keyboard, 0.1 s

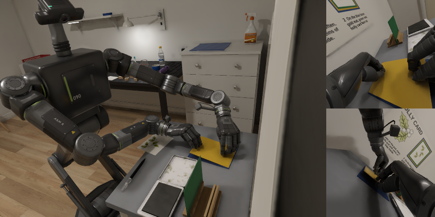R 84 535 692, 60 69 -41, 65 -72 -25, 3, tips 17 34 126, 22 53 126, 4 52 125, -12 47 122, -27 48 109. L 176 539 635, -10 93 -35, -6 34 94, 0, tips 15 -46 124, 22 -53 126, 4 -52 125, -13 -51 122, -28 -53 109. Base. Camera 562, -5 45 89, 99 12 0

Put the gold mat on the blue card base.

R> f1 w1 i1 j1 x3 thumb 0 -8 3 index 0 4 2
